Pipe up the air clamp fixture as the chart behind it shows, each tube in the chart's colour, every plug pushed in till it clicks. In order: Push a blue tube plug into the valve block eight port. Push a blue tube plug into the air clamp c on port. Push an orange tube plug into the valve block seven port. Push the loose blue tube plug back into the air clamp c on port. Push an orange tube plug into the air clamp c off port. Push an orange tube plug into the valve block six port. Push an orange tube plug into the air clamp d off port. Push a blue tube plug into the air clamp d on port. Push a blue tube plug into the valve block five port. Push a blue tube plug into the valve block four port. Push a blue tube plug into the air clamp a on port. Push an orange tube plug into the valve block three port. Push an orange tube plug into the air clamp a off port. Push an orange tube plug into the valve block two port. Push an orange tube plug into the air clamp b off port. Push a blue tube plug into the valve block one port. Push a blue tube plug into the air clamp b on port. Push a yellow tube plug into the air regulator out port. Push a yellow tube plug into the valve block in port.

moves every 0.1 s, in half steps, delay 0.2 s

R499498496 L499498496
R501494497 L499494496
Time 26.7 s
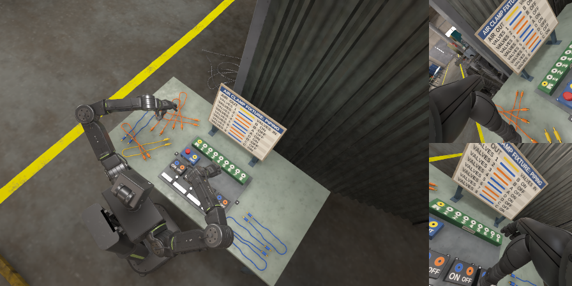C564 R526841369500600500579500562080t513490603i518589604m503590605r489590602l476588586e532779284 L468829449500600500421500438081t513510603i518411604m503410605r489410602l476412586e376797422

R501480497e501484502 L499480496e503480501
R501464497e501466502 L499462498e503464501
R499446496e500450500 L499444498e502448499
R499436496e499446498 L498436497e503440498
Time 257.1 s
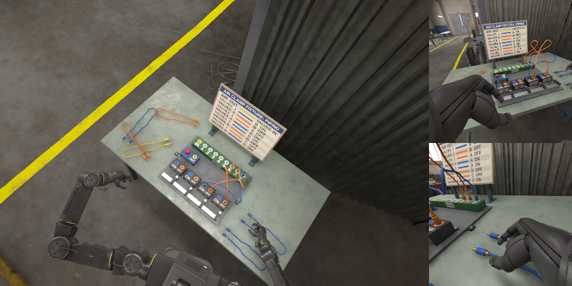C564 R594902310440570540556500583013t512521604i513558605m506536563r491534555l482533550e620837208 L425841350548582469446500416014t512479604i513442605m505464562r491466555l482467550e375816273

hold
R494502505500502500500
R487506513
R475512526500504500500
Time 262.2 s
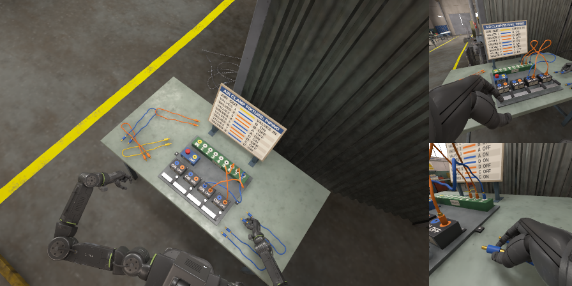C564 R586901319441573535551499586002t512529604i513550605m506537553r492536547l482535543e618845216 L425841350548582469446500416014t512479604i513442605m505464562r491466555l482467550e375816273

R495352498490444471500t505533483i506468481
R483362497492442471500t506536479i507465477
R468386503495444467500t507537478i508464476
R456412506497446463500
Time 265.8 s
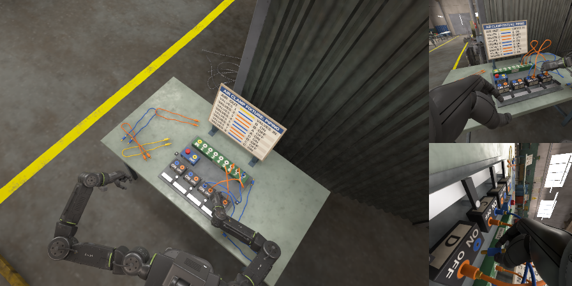C564 R547888352553570548433500574002t507529604i513548605m506538553r491537547l482535542e602849273 L425841350548582469446500416014t512479604i513442605m505464562r491466555l482467550e375817273

Rt504521492
Rt500520492
hold
hold
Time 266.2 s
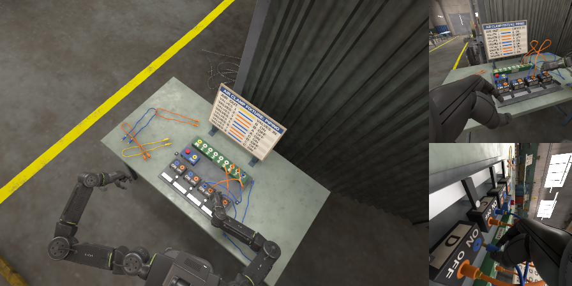C564 R547888352553570548433500574002t515529605i513549605m506538553r491537547l482535542e602849273 L425841350548582469446500416014t512479604i513442605m505464562r491466555l482467550e375817273

hold
hold
hold
hold
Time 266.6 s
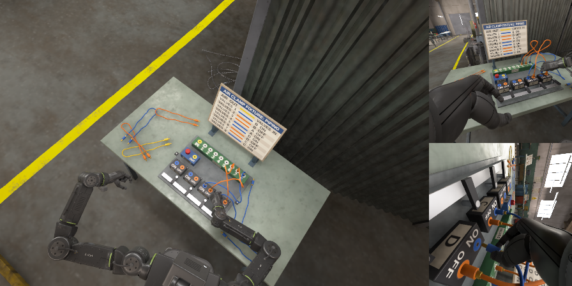C564 R547888352553570548433500574002t514529605i513549605m506538553r491537547l482535542e602849273 L425841350548582469446500416014t512479604i513442605m505464562r491466555l482467550e375817273

R499500498506500508500
R497500499511500517500
R496502500516500523500t499519493i504481492
R496502500516498523500
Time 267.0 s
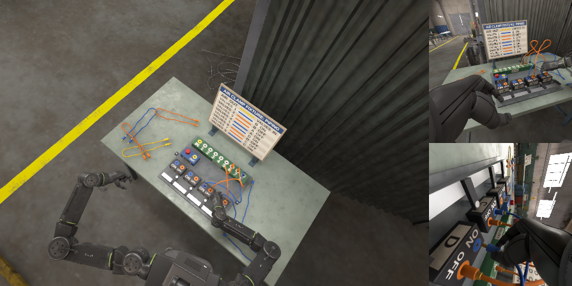C564 R546888352552570549433497574002t514529605i513549605m506538553r491537547l482535542e602849272 L425841350548582469446500416014t512479604i513442605m505464562r491466555l482467550e375817273

R497502499515498521500
R498502501511498517500
hold
R500500500503500505500
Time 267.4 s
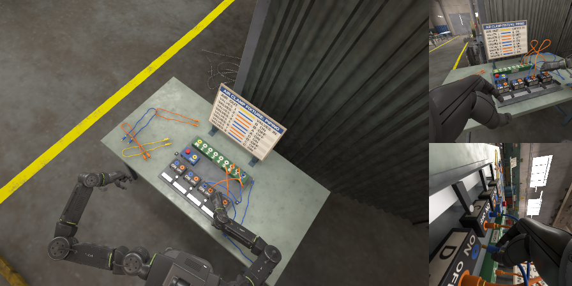C564 R545889353542572555434482573002t512529605i513549605m506538553r491537547l482535542e603852268 L425841350548582469446500416014t512479604i513442605m505464562r491466555l482467550e375817273

hold
hold
hold
hold
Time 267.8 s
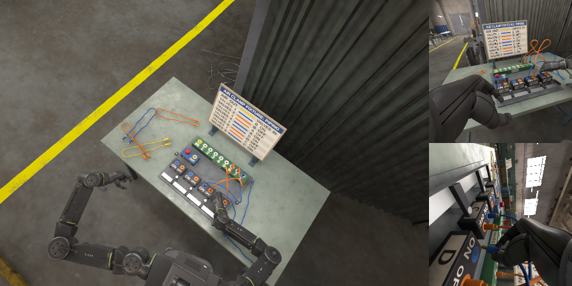C564 R545889353539572557435479573002t512529605i513549605m506538553r491537547l482535542e603853267 L425841350548582469446500416014t512479604i513442605m505464562r491466555l482467550e375817273

hold
hold
hold
hold
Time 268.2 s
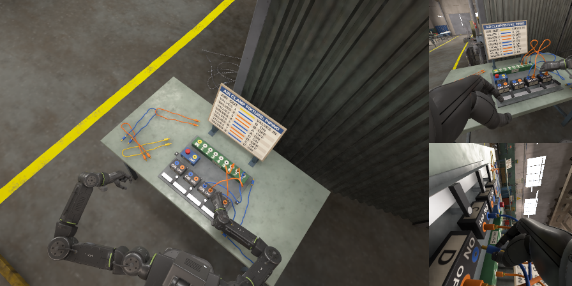C564 R545889353539572557435479573002t511529605i513549605m506538553r491537547l482535542e603853266 L425841350548582469446500416014t512479604i513442605m505464562r491466555l482467550e375817273

hold
hold
hold
hold
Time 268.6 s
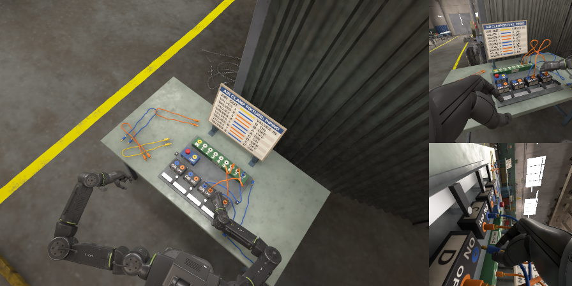C564 R545889353539572557435479573002t511529605i513549605m506538553r491537547l482535542e603853266 L425841350548582469446500416014t512479604i513442605m505464562r491466555l482467550e375817273

hold
R502500495499502489500
R502502490496502479500
R502502490495502471500e488490526
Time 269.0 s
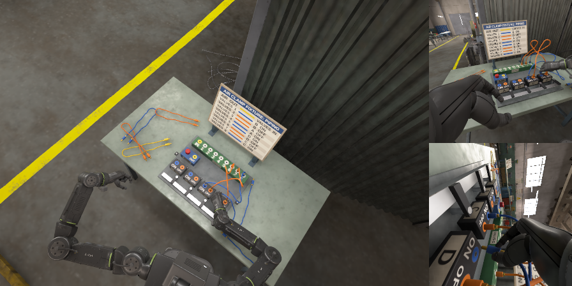C564 R545889353540572557435479573002t511529605i513549605m506538553r491537547l482535542e603853266 L425841350548582469446500416014t512479604i513442605m505464562r491466555l482467550e375817273

R501502488492502471500t503524490i504478489
R502502490493502472500t503527487i505474486
R503502492494500479500t504531485i506471484
R502500495495500487500t503524490i504478489m500500499r500500499
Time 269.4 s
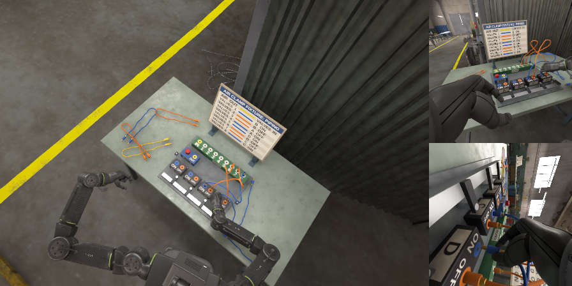C564 R545890352551567554433491574002t511529605i514549605m506538553r491537547l482535542e602852269 L425841350548582469446500416014t512479604i513442605m505464562r491466555l482467550e375817273

Rt503519493i503482492
hold
Rm499500500
hold
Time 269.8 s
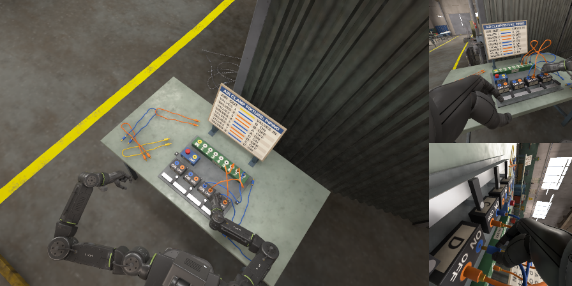C564 R546890351556564552433498574002t511529605i513549605m506538552r491537546l482535542e600852272 L425841350548582469446500416014t512479604i513442605m505464562r491466555l482467550e375817273

hold
hold
hold
hold
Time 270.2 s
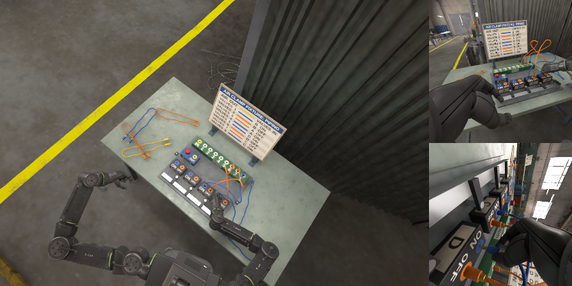C564 R546890351556564552433498574002t511528605i514549605m505538552r491537546l482535542e600851272 L425841350548582469446500416014t512479604i513442605m505464562r491466555l482467550e375817273

hold
hold
hold
hold
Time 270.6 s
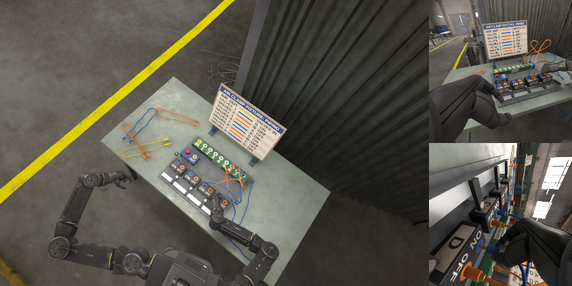C564 R546890351556564552433498574002t511528605i514549605m505538552r491537546l482535542e600851272 L425841350548582469446500416014t512479604i513442605m505464562r491466555l482467550e375817273

hold
R500502500t503520492i503483492
R500504500
R500504500
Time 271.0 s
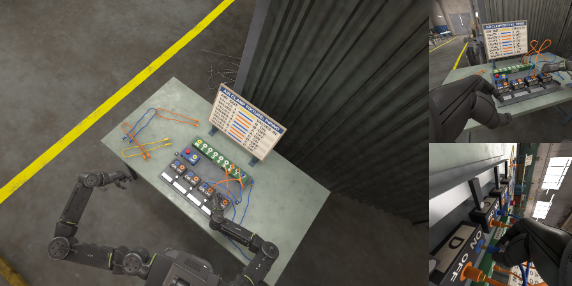C564 R546890351556564552433498574002t511528605i514549605m505538552r491536546l482535542e600852272 L425841350548582469446500416014t512479604i513442605m505464562r491466555l482467550e375817273

R500504500
R501504497
R501506497
R501508497
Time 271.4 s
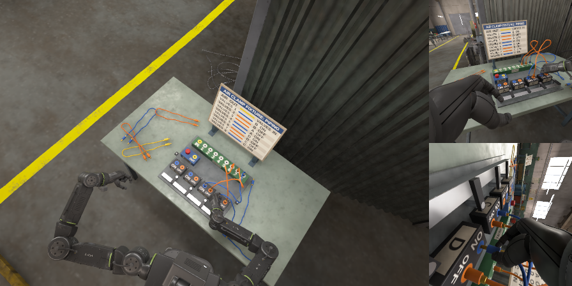C564 R545891351556564552433498574002t512529604i514549605m505538552r491536546l482535542e600852272 L425841350548582469446500416014t512479604i513442605m505464562r491466555l482467550e375817273

R501508497
hold
hold
Rt505521491i503480491
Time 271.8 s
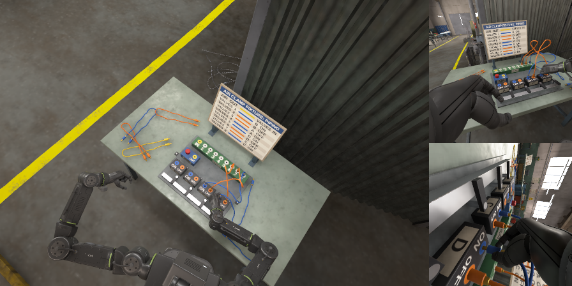C564 R545892351556564552433498574002t511529604i514549605m505538552r491536546l482535542e600852272 L425841350548582469446500416014t512479604i513442605m505464562r491466555l482467550e375817273

Rt506525489i504477489
Rt506529486i505473486
Rt506532483i506471483
R504500498501500502500t508537478i508466478
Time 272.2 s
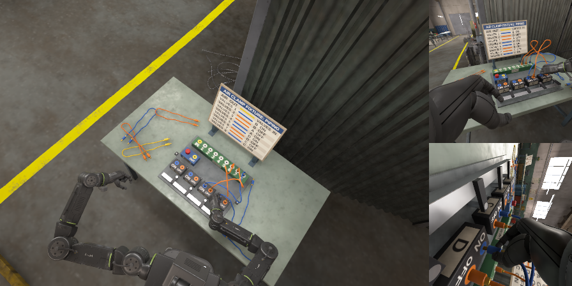C564 R545892351556564552433498574002t511529604i513549605m505538552r491536546l482535542e600853272 L425841350548582469446500416014t512479604i513442605m505464562r491466555l482467550e375817273

R503500496499500507500t508538477i508465477
R504504496500500509500
R504510496
R504516496
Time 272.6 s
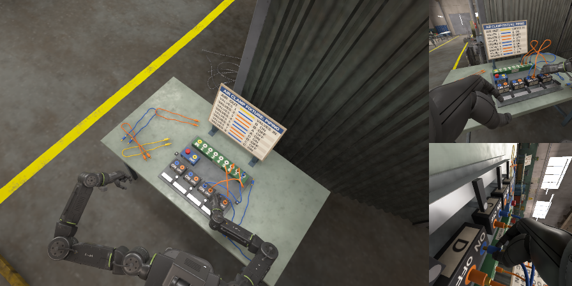C564 R545892351555565552433497574001t511530604i513549605m505538552r491536546l482535542e600853271 L425841350548582469446500416014t512479604i513442605m505464562r491466555l482467550e375817273

R504520496
R503522496
R503524496
R505524497
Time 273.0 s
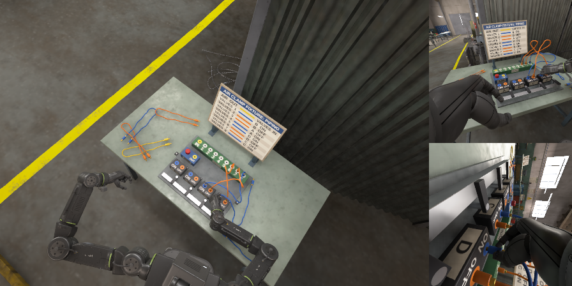C564 R545894351553566553433495574000t510531604i513549605m505538552r491536546l482535542e600853270 L425841350548582469446500416014t512479604i513442605m505464562r491466555l482467550e375817273

hold
Rt507526484i505477484m500500501r500500501
R507504510t508519490i503489493l500500501
Rt506511495i499503503m500499502r500499501
